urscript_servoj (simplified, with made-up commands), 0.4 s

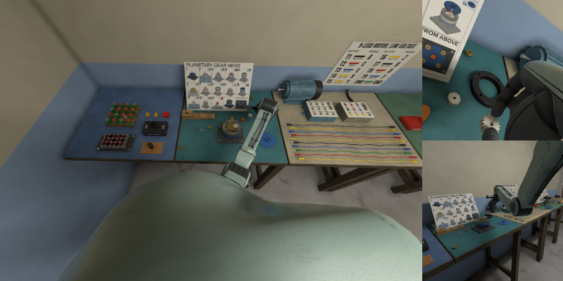R joints 48 29 80 0 -69 -1, 565 -502 974, 3 -4 -100, 69 -73 5, 9, tips 22 36 129, 24 74 131, 8 53 77, -14 50 68. Torso joints 748. Base. Camera 93 -23 1712, 48 -17 -86, -33 -94 0
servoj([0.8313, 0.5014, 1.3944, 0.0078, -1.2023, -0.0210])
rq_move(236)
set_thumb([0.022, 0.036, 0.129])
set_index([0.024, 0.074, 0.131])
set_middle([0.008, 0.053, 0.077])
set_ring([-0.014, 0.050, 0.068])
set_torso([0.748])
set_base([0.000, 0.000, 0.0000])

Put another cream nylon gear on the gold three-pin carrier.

servoj([0.7687, 0.4160, 1.6392, 0.1422, -1.3875, -0.2040])
rq_move(255)
set_thumb([0.023, 0.045, 0.125])
set_index([0.025, 0.064, 0.127])
set_middle([0.008, 0.054, 0.076])
